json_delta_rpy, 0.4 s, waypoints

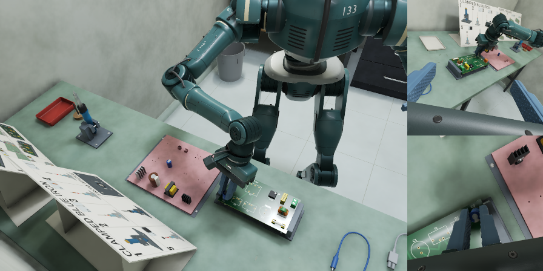R 549 -219 846, 27 -20 -94, -57 -82 1, 15. L 423 218 1039, 37 -90 -24, -91 -40 10, 110. Base. Camera 970 -136 1562, -64 -19 -74, -20 98 -8

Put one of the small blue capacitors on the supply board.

{"right": {"position": {"x": 0.0, "y": 0.0, "z": -2.0}, "rotation": {"roll": 0.0, "pitch": 0.1, "yaw": 0.0}, "grip": 0.27}, "left": {"position": {"x": 0.2, "y": -0.1, "z": -0.2}}, "base": {"forward": -0.1, "left": 0.0, "turn_left": 0.0}}
